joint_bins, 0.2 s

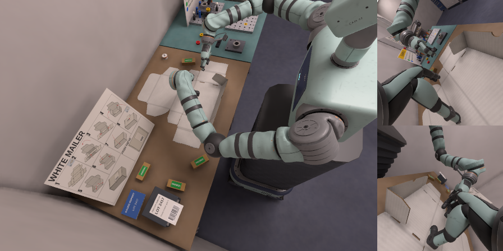R joints 57 58 -57 87 142 -66 -51, 483 -151 114, 1 26 -97, 1 97 26, 30, tips 13 10 91, 13 68 92, 5 37 62. L joints 56 18 -34 79 89 -89 -19, 527 -15 114, 20 0 -98, -2 100 0, 81, tips 13 10 103, 17 -88 105, 4 -90 106. Torso joints 306. Base. Camera 233 514 896, 25 -38 -89, -93 -34 -12

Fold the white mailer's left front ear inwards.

126 134 129 141 123 135 132 95 128 128 128 128 128 128 128 128 128 125 132 127 142 127 125 137 255 128 128 128 128 128 128 128 128 128 128 135 126 129
